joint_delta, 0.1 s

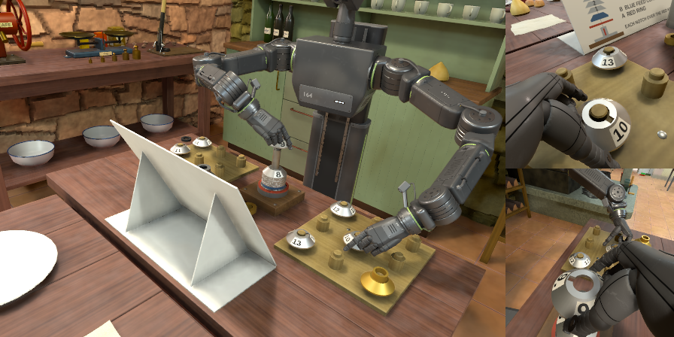R joints 82 27 -81 83 125 -71 -19, 464 11 949, -52 10 -85, 19 98 0, 44, tips 13 1 105, 13 79 106, 6 37 53, -9 35 47, -19 35 43. L joints 70 61 -92 72 138 -46 -33, 547 306 791, -23 -48 -85, -90 43 0, 58, tips 12 9 104, 12 -87 104, 5 -36 62, -9 -34 56, -18 -33 50. Torso joints 649. Base. Camera 1342 441 1346, -78 -45 -45, -53 84 8

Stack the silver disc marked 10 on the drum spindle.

R489497497495493503487485t501510500i500489502m500500500r500500500l500500500 L500500500500500500500501t500500500i500500501m500500500r500500500l500500500
